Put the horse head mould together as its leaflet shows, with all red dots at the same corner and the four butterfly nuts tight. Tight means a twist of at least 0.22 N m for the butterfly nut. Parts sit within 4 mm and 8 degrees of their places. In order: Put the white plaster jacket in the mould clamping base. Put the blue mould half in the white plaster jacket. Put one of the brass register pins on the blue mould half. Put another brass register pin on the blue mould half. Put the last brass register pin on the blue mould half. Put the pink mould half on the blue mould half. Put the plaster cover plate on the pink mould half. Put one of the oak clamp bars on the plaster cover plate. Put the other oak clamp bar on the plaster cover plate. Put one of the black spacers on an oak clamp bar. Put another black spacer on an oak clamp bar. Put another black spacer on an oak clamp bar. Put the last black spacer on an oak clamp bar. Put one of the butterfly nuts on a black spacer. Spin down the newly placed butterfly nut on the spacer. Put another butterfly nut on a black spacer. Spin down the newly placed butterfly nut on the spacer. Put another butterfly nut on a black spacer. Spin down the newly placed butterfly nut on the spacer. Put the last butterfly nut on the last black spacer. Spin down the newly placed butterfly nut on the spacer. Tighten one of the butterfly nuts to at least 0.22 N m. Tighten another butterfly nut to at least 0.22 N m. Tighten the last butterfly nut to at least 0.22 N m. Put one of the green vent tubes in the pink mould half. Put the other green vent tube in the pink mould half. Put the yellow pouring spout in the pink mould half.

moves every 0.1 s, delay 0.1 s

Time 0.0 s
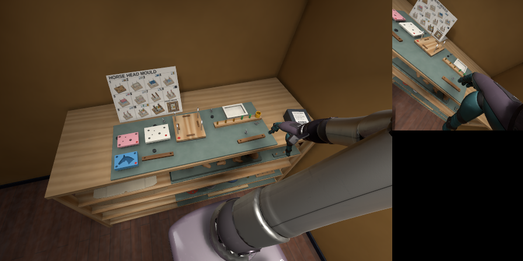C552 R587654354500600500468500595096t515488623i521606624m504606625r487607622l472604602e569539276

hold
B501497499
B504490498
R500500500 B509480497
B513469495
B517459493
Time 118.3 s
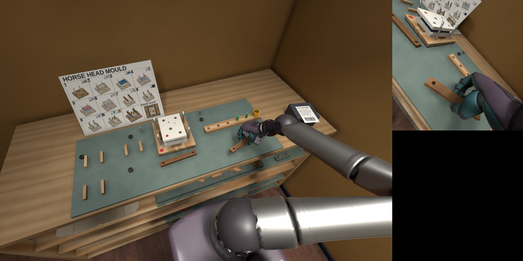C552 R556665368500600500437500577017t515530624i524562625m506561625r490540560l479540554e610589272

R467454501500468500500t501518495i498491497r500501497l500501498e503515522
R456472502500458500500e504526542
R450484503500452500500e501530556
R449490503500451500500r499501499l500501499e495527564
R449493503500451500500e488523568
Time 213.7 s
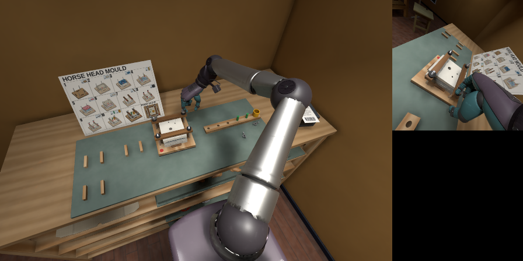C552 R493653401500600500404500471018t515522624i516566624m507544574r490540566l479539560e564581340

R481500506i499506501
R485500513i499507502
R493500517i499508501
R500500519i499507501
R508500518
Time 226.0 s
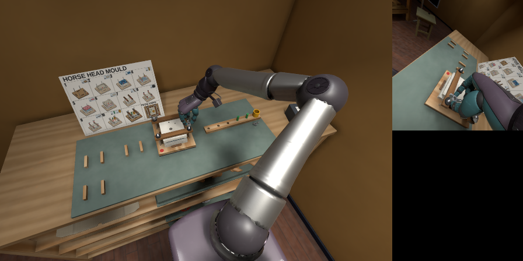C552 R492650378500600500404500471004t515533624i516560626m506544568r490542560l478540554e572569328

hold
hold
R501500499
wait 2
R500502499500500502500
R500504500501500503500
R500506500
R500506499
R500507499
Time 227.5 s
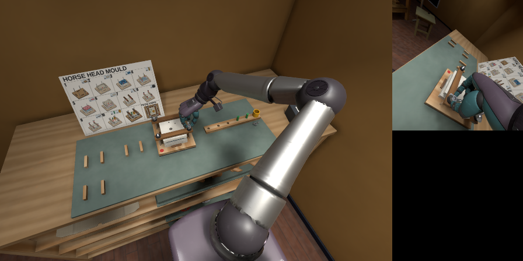C552 R492655379497600501404498471004t515533624i516560626m506544568r490542560l478540554e574572329

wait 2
Rt500503499i500497499
Rt499500500i500499500
Rt500498500i500502500
Rt500496500i500504500
Rt500489499i499512499m500500502r500500501l500500501
Rt500489500i500513499r500499503l500500502
Rt500493500i500509500m500500502r500498503
Ri500502500m500500502r500498503
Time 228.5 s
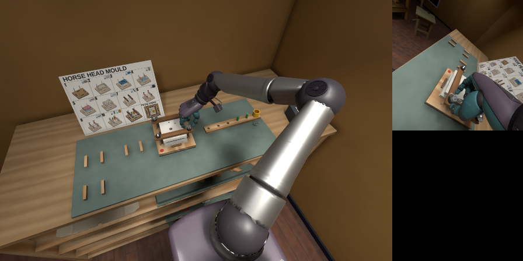C552 R492656379497600501404498471021t515522624i515572625m506544569r490541562l478540556e574572329

Rm500499504r500500502l500500502
Rm500499504r500500502
R502498501500500499500
R505494505499500498500r500500501l501500501
R508492510499500497500
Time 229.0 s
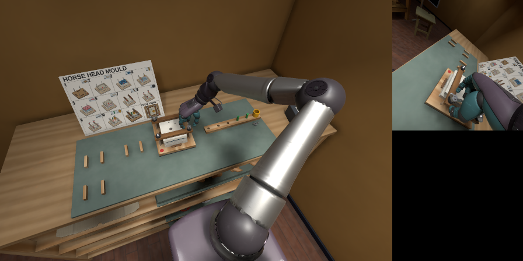C552 R492655379498600501404498471021t515521624i515573625m506543574r490540565l478540558e574572329

R509494514e498504504
R511497514l500499501
R515499510
R518499504
R520499497l501500501
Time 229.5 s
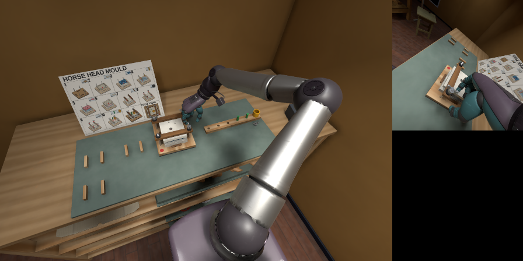C552 R497653384500600500404500470023t515521624i515575626m506543574r490540566l478539559e574574330

R518500491i500495500
R514500485
R507500481i501493499
R499500478i502493499
R492500480i502493499
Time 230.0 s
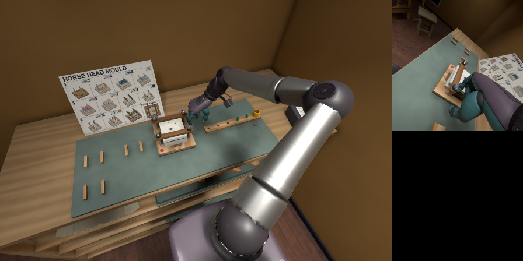C552 R503654381500600500404500471022t515521624i514575626m506543574r490540566l479539560e578572325

R485500484
R481500492i500502500
R480500499i500504501
R482500506i500506501
R486500512i499508501
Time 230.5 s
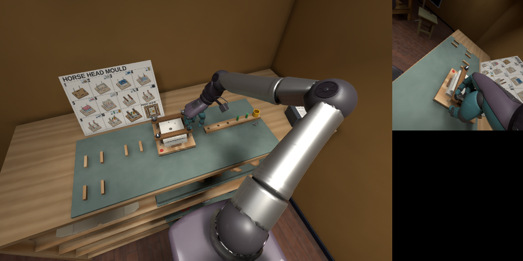C552 R497654376500600500404500470017t515522624i516565624m506543574r490540566l479539560e575570326

R492500517i499508501
R500499519i498507501
R507499518
R514499514
R518500507
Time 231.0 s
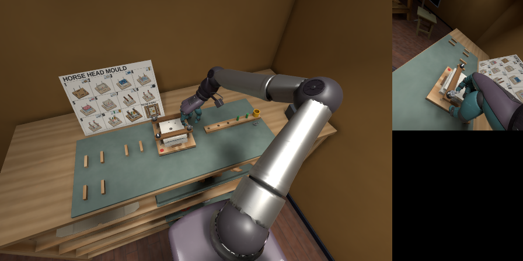C552 R495654383500600500405500470023t515522624i515577626m506543574r490540566l479539560e573573330

R520500500i499497499
R519500492i500495499
R515500486i500493499
R509499482i501492500
R502500478i502491500
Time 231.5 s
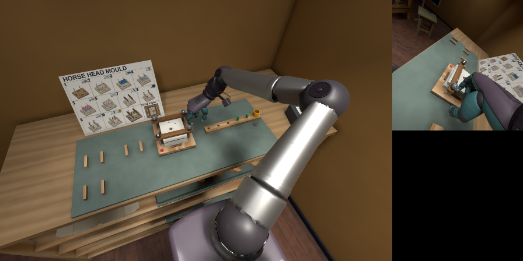C552 R502654382500600500404500471023t515521624i513577625m506543574r490540566l479539560e577572326

R494500479
R488500482i502494499
R482500489
R479500497i500503500
R480500504i500505501
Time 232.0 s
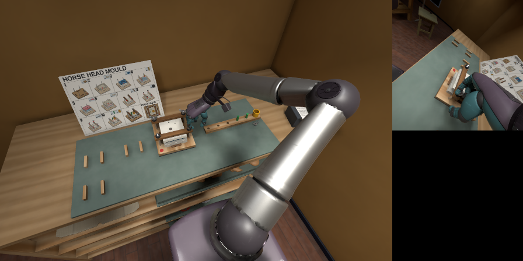C552 R499654376500600500404500471017t515521624i516565624m506543574r490540566l479539560e576570325

R484500511i499507501
R490500516i499509502
R498500519i498508501
R505500518i498507501e499510508
R513499515
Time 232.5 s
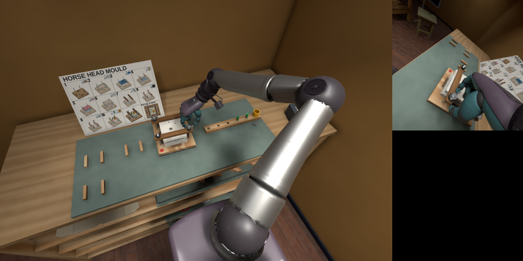C552 R494654380500600500405500470021t515522624i516573626m506543574r490540566l479539560e573572330

R517499509i499500500
R520499503i499497500
R519500495i500495499
R517500488i500493499
R511500482i501491499
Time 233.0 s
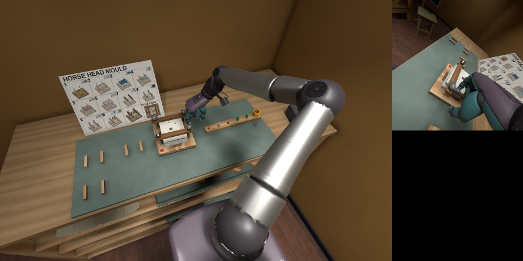C552 R500654384500600500404500470025t515521624i513579626m506543574r490540566l479539560e575574329

R505499479i502491499
R496500479i502492499
R489500481i502494499
R483500487i501499500
R480500495i500502501
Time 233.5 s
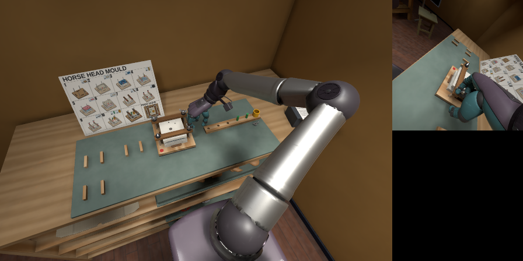C552 R501654377500600500404500471018t515521624i516566624m506543574r490540566l479539560e577570324

R482500501i500504502
R486500506i499507502
R491500508i499508502
R495500508i499508501
Ri499506500
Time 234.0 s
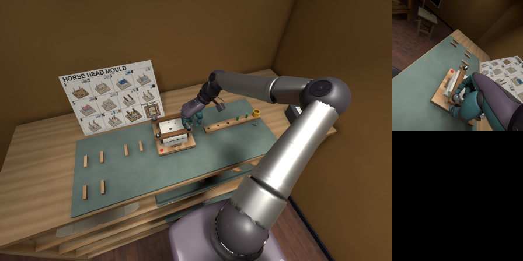C552 R495654377500600500405500470019t515522624i516569626m506543574r490540566l479539560e574571327

Ri498506500
R500499501
Ri498502500
hold
Ri499500500
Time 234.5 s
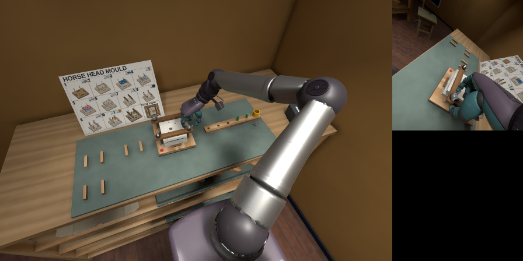C552 R495654379500600500405500470022t515522624i515575626m506543574r490540566l479539560e574571328

Ri499499499
hold
Ri499498499
hold
Ri500498500
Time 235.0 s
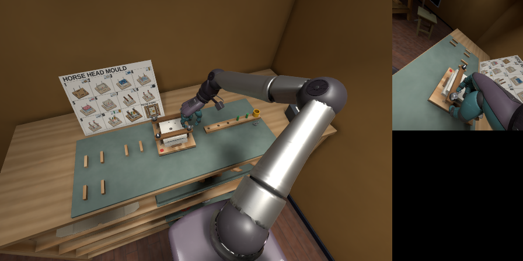C552 R495654379500600500405500470022t515521624i514575625m506543574r490540566l479539560e574571328

Ri500497500
R500497500t500504500i500495500
R500488499i500495500
R501475500
R504456500500502500500t500502499i501496499
R510445501500505500500t500507498i501492498m500500498r500500498l500500498
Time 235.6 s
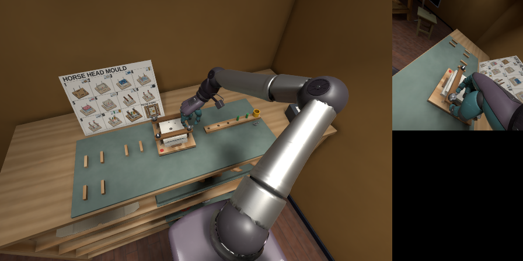C552 R495651379500600500404500470017t515525624i515572626m506543574r490540566l479539560e574570327

R530458505500515500500t501512497i502488497m500500497r500500497l500500497
R552481510500526500500t500498501i500500501m500500501r500500501l500499500e522485462
R568508514500533500500t500499501i500501501m500500501r500500501l500500501
R574523516500536500500t499492502i499506502m500500502r500500502
R574530516500536500500
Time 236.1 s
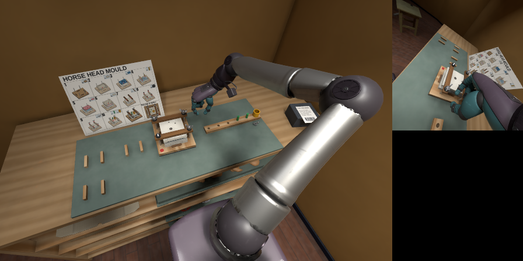C552 R509638382500600500400500495010t516529624i516566625m506543573r490540565l479539559e579562314

R574533515500537500500
R574533515500537500500
R574533515500537500500
R574533515501536500500
R573533515501536499500
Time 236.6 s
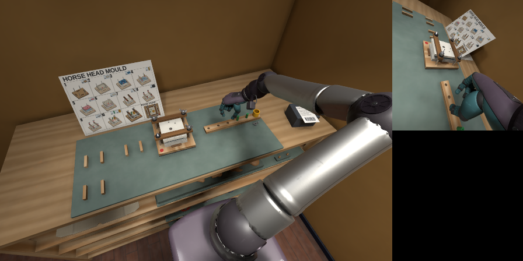C552 R540652390499600499412500547015t515525624i516568625m506543574r490540566l478539559e587563303

R573533515501536499500
R572532515500536499500
R565530514500532499500
R556527512500527499500
R538524508501519499500
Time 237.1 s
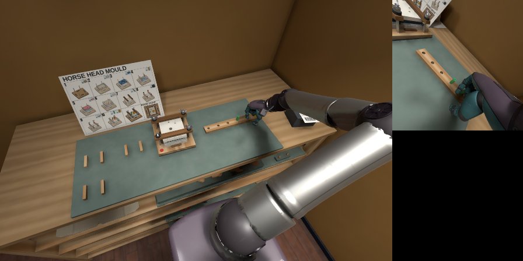C552 R571666397499600499447500585015t515525624i516568625m506543574r490540566l478539559e591566301

R524520505501513499500
R511513502
hold
hold
R499499499500500500500
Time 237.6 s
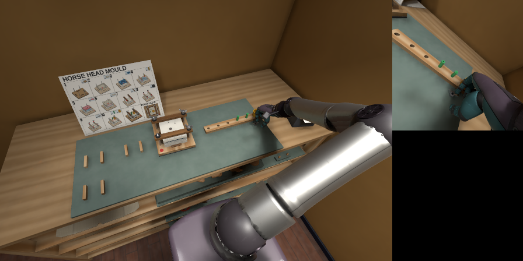C552 R582674399500600500464500593015t515525624i516568625m506543574r490540566l478539559e592569304

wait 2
R499506499
R499513500
R499516500
R499513500
R500507499
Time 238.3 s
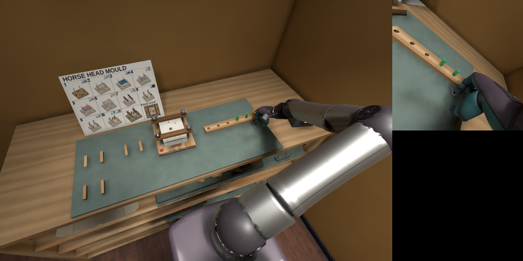C552 R582677399500600500464500593015t515525624i516568625m506543574r490540566l478539559e593572305

hold
R500502497i499501500
R501502495
R502502493
R503502490
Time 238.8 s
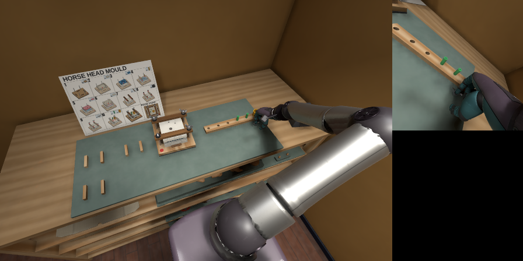C552 R582679399500600500464499593016t515525624i515569625m506543574r490540566l478539559e594573305

R504502488
R505502487
R505502487i500495500
R504503488i501492499
hold
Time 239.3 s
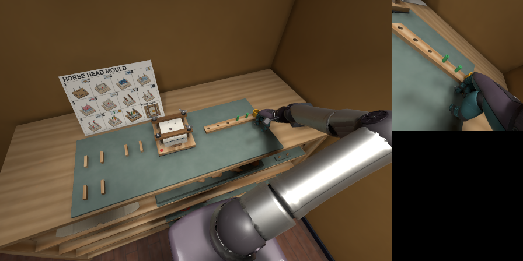C552 R584678396500600501464499593017t515525624i514572626m506543574r490540566l478539559e595572302

Ri501495499
Ri500498500
Ri500501500
hold
hold
